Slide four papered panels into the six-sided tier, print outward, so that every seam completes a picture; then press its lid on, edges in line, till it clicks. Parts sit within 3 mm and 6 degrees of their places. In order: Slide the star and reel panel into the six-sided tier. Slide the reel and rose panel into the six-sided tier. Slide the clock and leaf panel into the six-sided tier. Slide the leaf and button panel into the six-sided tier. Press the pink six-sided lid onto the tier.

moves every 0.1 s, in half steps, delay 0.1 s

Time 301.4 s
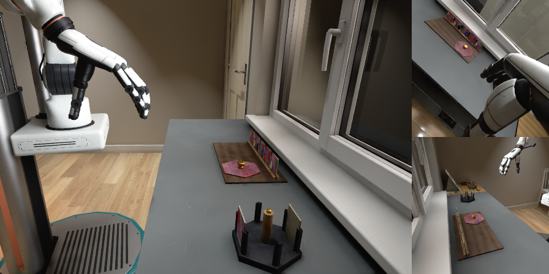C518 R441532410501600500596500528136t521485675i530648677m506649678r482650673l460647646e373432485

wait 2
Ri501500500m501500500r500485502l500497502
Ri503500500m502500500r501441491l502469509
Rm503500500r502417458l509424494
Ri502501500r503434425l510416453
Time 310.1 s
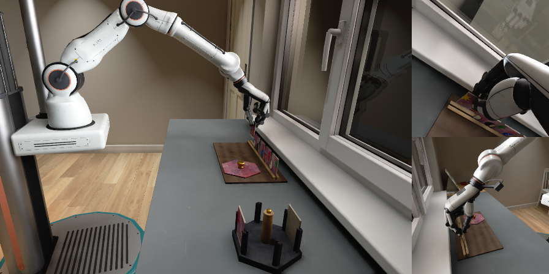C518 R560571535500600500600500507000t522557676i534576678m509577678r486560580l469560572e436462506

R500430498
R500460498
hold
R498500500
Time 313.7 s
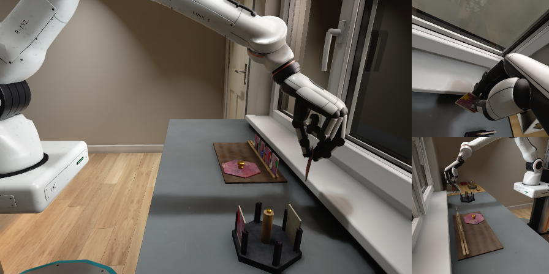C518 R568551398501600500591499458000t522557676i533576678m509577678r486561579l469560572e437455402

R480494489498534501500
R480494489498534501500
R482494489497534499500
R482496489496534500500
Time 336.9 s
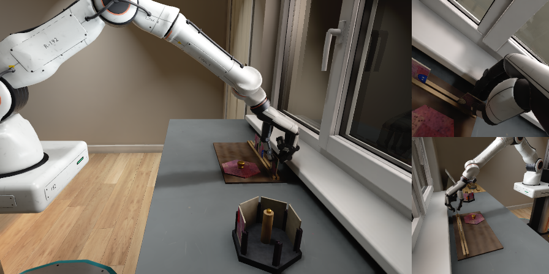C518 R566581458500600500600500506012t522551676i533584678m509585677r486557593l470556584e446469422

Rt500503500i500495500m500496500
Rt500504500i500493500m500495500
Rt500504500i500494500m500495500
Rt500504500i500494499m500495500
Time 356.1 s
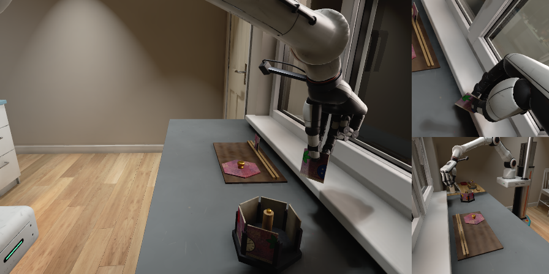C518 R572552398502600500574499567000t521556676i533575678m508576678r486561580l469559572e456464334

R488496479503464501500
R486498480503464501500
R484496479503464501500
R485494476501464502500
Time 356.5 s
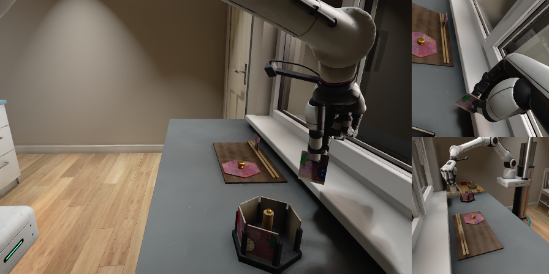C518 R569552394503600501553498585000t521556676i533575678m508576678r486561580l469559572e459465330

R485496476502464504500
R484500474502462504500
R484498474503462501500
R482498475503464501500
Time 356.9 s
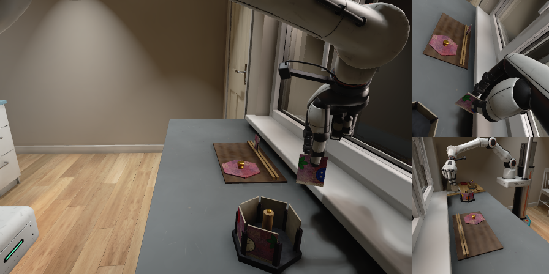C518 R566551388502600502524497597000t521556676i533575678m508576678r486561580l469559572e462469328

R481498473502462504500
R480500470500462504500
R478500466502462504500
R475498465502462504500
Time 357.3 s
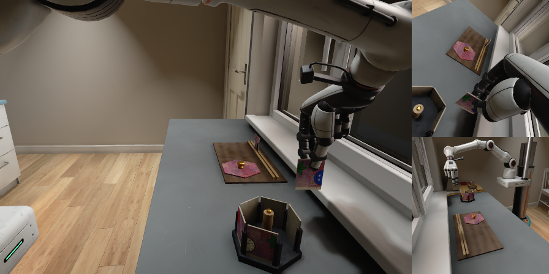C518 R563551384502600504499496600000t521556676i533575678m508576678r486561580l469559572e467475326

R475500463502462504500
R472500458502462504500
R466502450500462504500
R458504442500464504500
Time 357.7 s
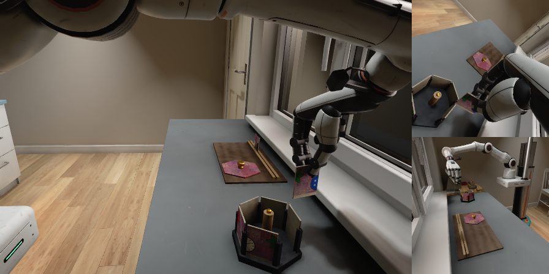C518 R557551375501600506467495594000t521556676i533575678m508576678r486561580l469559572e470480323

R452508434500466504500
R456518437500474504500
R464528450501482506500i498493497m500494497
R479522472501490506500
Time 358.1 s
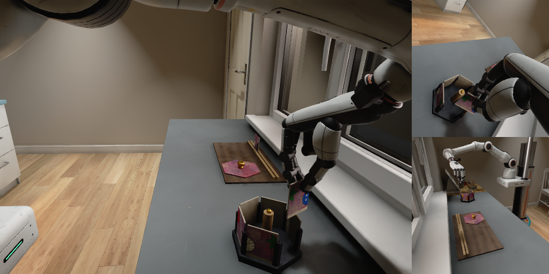C518 R548555362499600507447494585000t521556676i533575678m508576677r486561580l469559572e469477319

R491508489
hold
hold
R497500499498500501500
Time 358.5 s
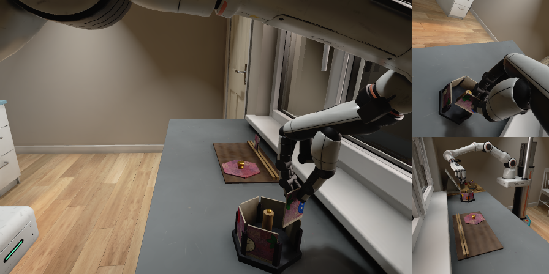C518 R546557360497600507445492583000t521556676i533575678m509576677r486561580l469559572e470478318

hold
R499506498
R499520498502502499500
R499532498
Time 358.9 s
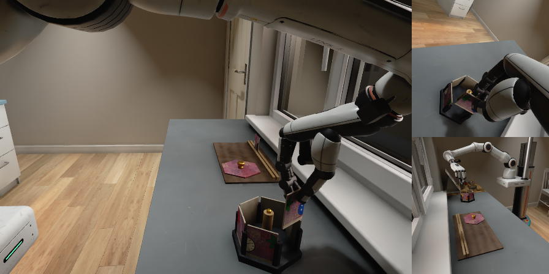C518 R547558360497600507445493583000t521556676i533575678m509576677r486561580l469559572e470478318

R497530497502502499500
R497520499
R497506499
R499500498
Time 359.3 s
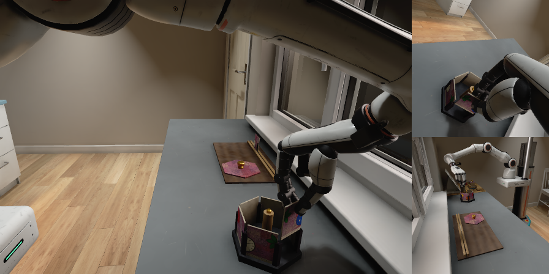C518 R547564360497600508446492584000t521556676i533575678m509576677r486561580l469559572e471479318

hold
hold
R497508499
R497518499
R497528499
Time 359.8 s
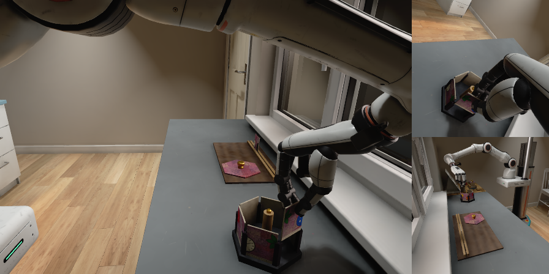C518 R547565360497600508446492584000t521556676i533575678m509576677r486561580l469559572e471480318

R499534498502500499500
R497540499
R497540499
R497536499
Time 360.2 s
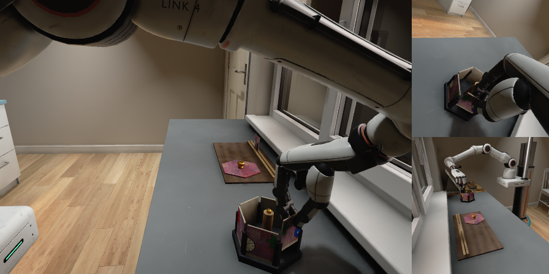C518 R547571360497600508446492584000t521556676i533575678m509576677r486561580l469559572e472482318

R499532498
R499518498
hold
hold
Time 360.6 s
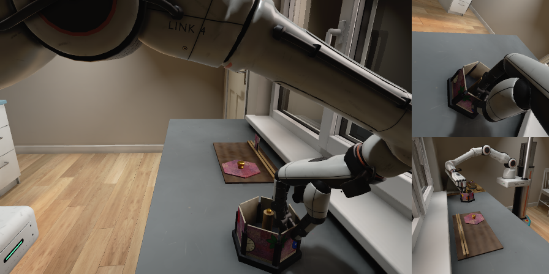C518 R547579360497600508446491584000t521556676i533575678m509576677r486561580l469559572e474485318

Ri499494498
Rt501508497i499496498m500496498
Rt500503499i500499499m500499499
Rt500499500i500501500m500501500
Rt500499500i500501500m500501500
Rt500498500i500502500m500502500
Rt500498500i500502500m500502500
Rt500496500i500504500m500504500
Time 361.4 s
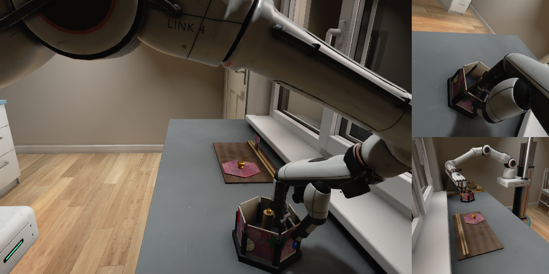C518 R547579360497600508446492584002t521554676i533577678m509578677r486561580l469559572e473485318

Rt500498500i500505500m500504500r500499502l500499502
Rt500498500r500500505l501497508
Rr500498505l500499506
R497494499t500496501i500504501m500504501r500497509l500499503
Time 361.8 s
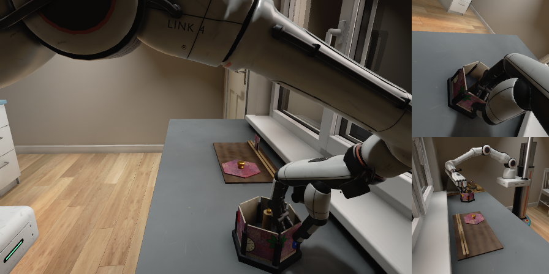C518 R547580360497600508446492584011t521551676i533582678m509582677r486561584l469557577e473485318

R498470501t501492501i500507501m500508501l500500502
R498444505500502500500r500501505l501500502
R496432526500510500500t500496500i500504500r500500503l501500502
R492440550498518501500l501500502
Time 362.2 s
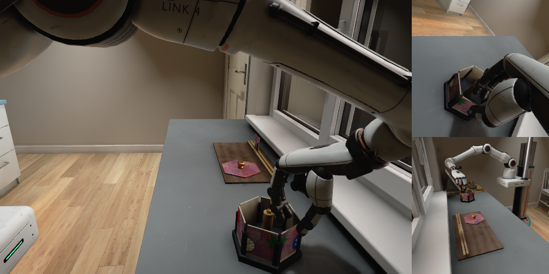C518 R547572361498600508447492585025t522543677i533589679m509590678r486558591l469557580e472482318

R490454575497526499500l500500502
R490470588497532499500r500499501l500500502
R488484594499534498500
R489492597499534498500t500498500i500502500m500502500l501499501
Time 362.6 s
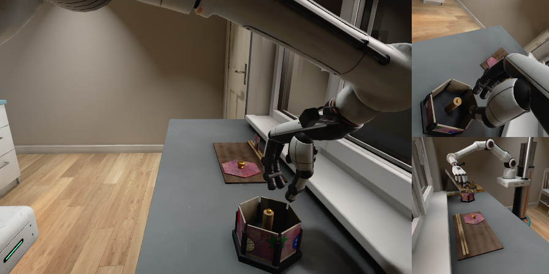C518 R545563378498600506466494594026t521543677i533590678m509590678r486557594l469557583e466473323

R489496597498534496500t500493500i500507500m500507500l501499501
R488498600498536496500t500490500i500509500m500509500l501499501
R487496598498536496500
R489496597498536496500l500500501
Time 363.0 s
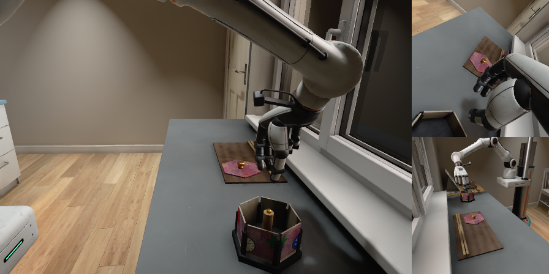C518 R543563399499600503492497600042t521535677i533598678m509598678r486557594l470556584e460467331

R489496597498536496500
R490496599497536497500
R490496599497534497500
R490498599495534498500
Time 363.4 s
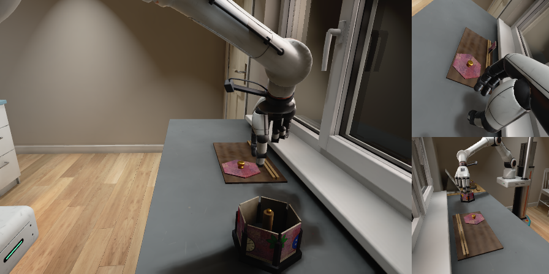C518 R541563421499600499519501598046t521533677i533600678m509600678r486557594l470556585e454465340

R490496599497536497500
R491496601498536496500
R491502596500534496500
R489506597502534495500
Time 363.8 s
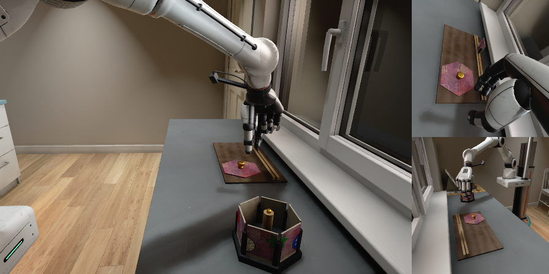C518 R539563442498600496544504590046t521533677i533600678m509600678r486557594l470556585e451468351

R488516595504534494500
R490526590506532493500
R491544577506528493500
R492558561504522494500
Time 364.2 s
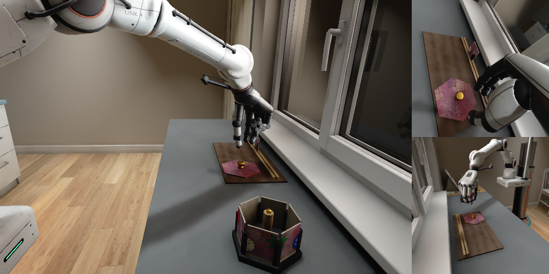C518 R537566460498600498563502577046t521533677i533600678m509600678r486557594l470556585e448477362

R494568540503514497500
R499562516501506497500
R499536503
R499510498
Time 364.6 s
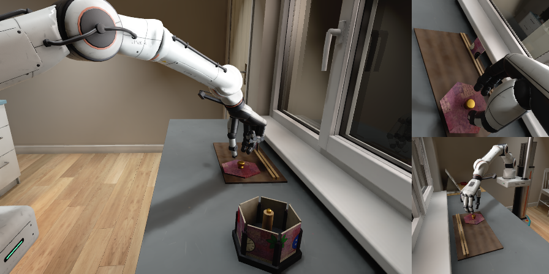C518 R536580470499600499572501569046t521533677i533600678m509600678r486557594l470556585e448487370

hold
hold
hold
hold
R504518498
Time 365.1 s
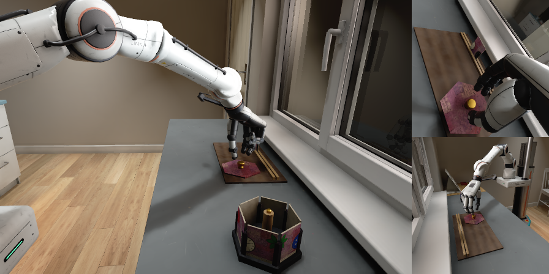C518 R536581470500600500572500570046t521533677i533600678m509600678r486557594l470556585e448488370

R507540497t500504500i500496500m500496500
R507550497t501506499i500496499m500497499l500500499
R504540498t500503500m500498500l501500500
R497520499t500501500m500499500
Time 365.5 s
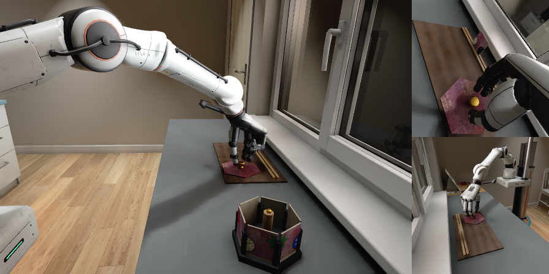C518 R537589470500600499572501570040t521536677i533597678m509597678r486557594l470556585e450493371

hold
hold
Rt500502500i500499501m500497500
Rt500505500i500497501m500495500
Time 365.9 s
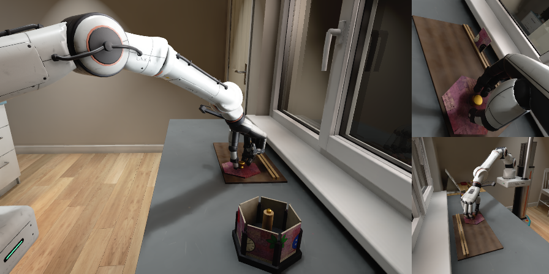C518 R537592470500600500572500570038t521537677i533596677m509596678r486557594l470556585e450494371

Ri500496500m500495500
Rt500505500i500494500m500495500
Rt500504500i500494500m500495500
Rt500504500i500495500m500495500
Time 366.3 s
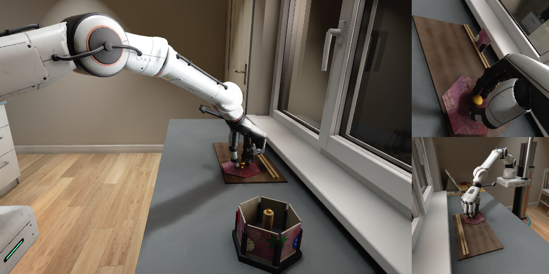C518 R537592470500600500572500570028t522542677i533591678m509590678r486557594l470556585e450494371

Rt500504500i500494500m500495500
Rt500499500i500499500m500495500
Rt500502499i500497499m500499499
Rt501514496i499493497m499495497r500501498l500500498
Rt502526492i498488496m499491495r500500496l500500496
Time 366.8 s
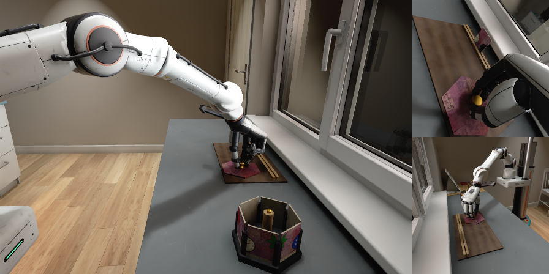C518 R537592470500600500572500570021t522543677i534587679m509584678r486557594l470556585e450494371

Rt503529490i498486495m499488495r500500496
Rt503528490i498485495r500500496l501501496
Rt503528490r500500496l501501496
Rt503528490r500500496
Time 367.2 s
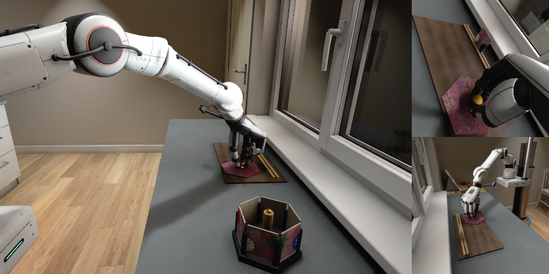C518 R537592470500600500572500569017t521547676i534586678m508583677r486557590l470556581e450494371

Ri496484494r500501496l500501497
Rr499501496l500501497
hold
Rr499501497l500501497
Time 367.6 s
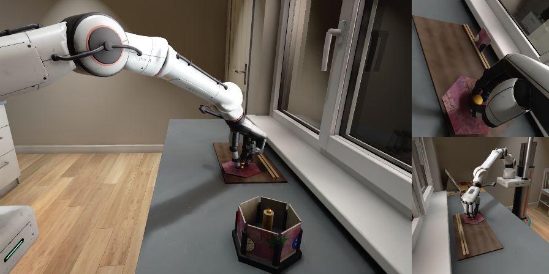C518 R537592470500600500572500569016t521547676i534586678m508582677r486557584l470558576e450494371

R499482498
R499452498r500502498l500501498
R499424498t504530489i497483494m500489495
R498412496t504531489i497482494r500502499
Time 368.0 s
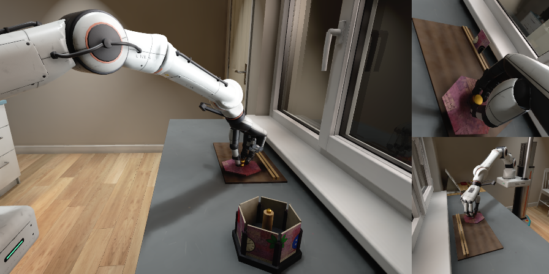C518 R537588470500600500572500570016t521547676i534586678m508582677r486558581l469559573e450492370

R498410490r499502499
R499408478
R500416461
R499428439
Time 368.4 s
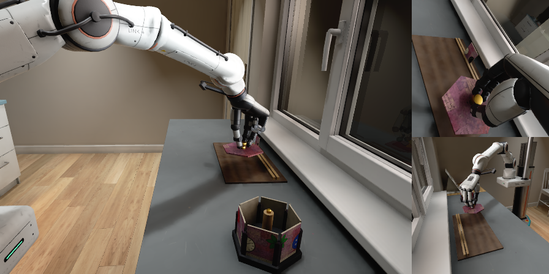C518 R537569468501600500572499569016t521547676i534587678m509583677r485561580l469559572e447482367

R498446418500502500500
R497464402
R499482395
R500492393
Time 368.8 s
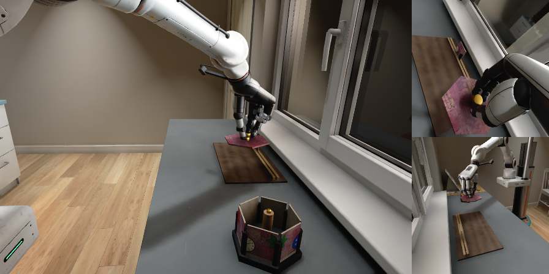C518 R537557451502600501573498569016t521547676i534587678m509583677r485561580l469559572e443465356

R499498391
R498498389497502503500
R498498389
R500498388
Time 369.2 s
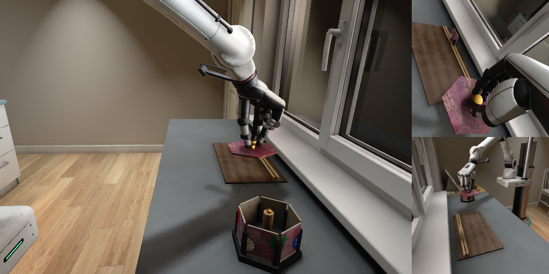C518 R538556428501600501573499568016t521547676i534587678m509583677r485561580l469559572e439454344

R501500390
R500500388
R498500389
R498500389498502501500
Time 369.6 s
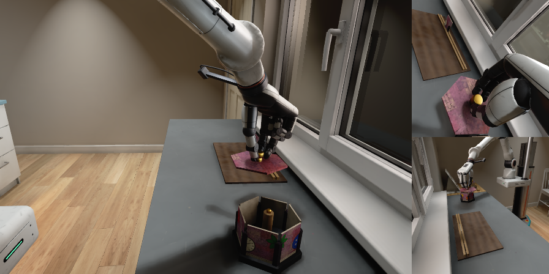C518 R538556405501600501573499568016t521547676i534587678m509583677r485561580l469559572e436447333

R500504393
R500508393
R500518408
R498530428
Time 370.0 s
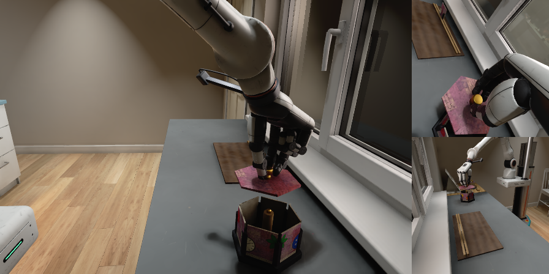C518 R538557381501600501574499567016t521547676i534587678m509583677r485561580l469559572e432442323

R497530455
hold
R498502495
R497498499
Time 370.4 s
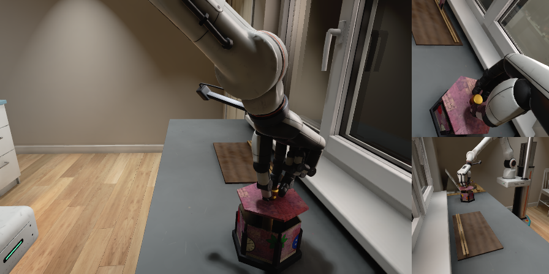C518 R538563371501600500574499567016t521547676i534587678m509583677r485561580l469559572e433443321

hold
hold
hold
Ri497481493
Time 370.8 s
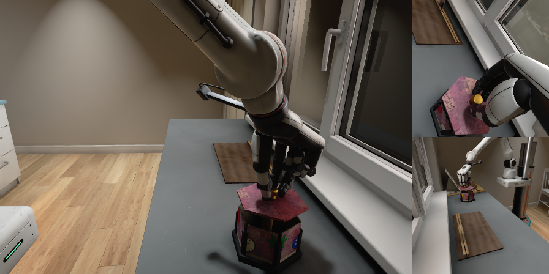C518 R538563371501600500574500567016t521547676i534587678m509583677r485561580l469559572e433443321

R498498501
hold
hold
hold
R496508495502502499500
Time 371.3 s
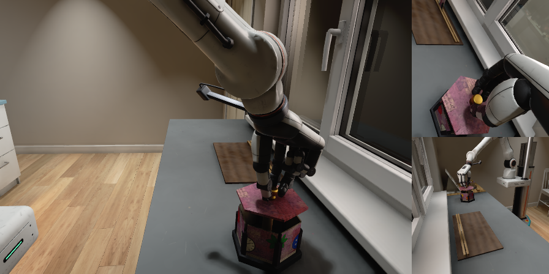C518 R538563371501600500574500567016t521547676i535586678m509583677r485561580l469559572e433443321

R495518494504502498500
R496522495503502497500
R497516497
R497508499
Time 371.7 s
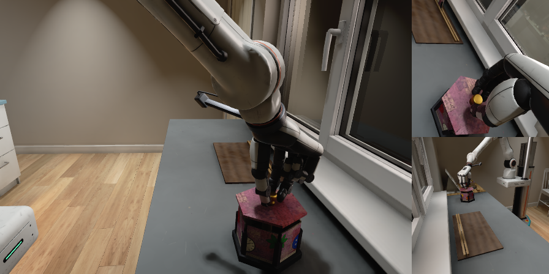C518 R538566371502600501575498566016t521547676i535586678m509583677r485561580l469559572e434443321

R499500498
hold
hold
R497504499
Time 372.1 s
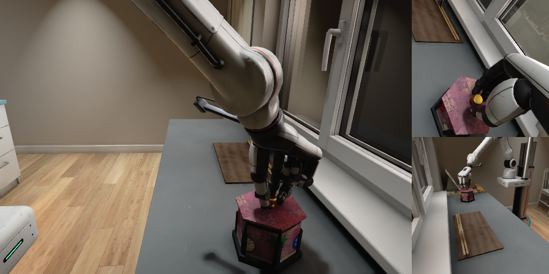C518 R538568371502600501575498566016t521547676i535586678m509583677r485561580l469559572e435443321

R497510499
R499514498t505530489i496480493m500490496
R499512498
R497514499
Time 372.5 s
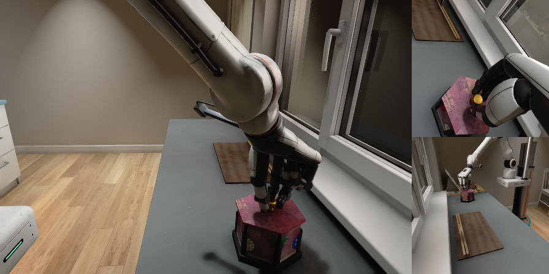C518 R538570371502600501575498566016t522547676i535586678m509583677r485561580l469559572e436444321

R497518499
R497518497499500503500
Rt503531489i496484494m499487494
hold
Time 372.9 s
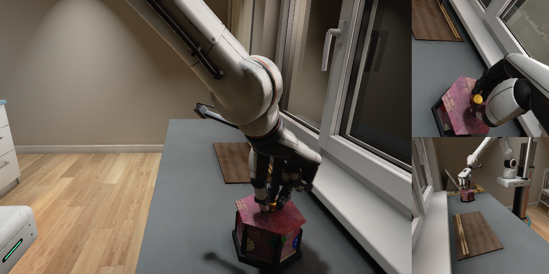C518 R538571371502600501575497566016t522547676i535586678m509583677r485561580l469559572e437445321

hold
R497506497
R497498499
R499494498
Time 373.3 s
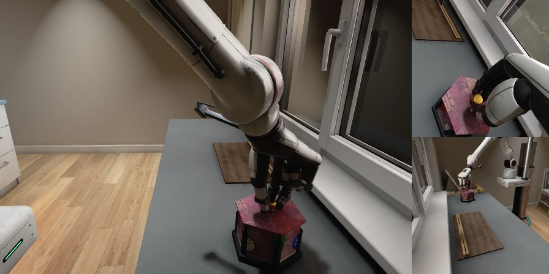C518 R538571371502600501575498566016t521547676i534587678m509583677r485561580l469559572e437445321

R499492498
R499490498
hold
hold
R497496499
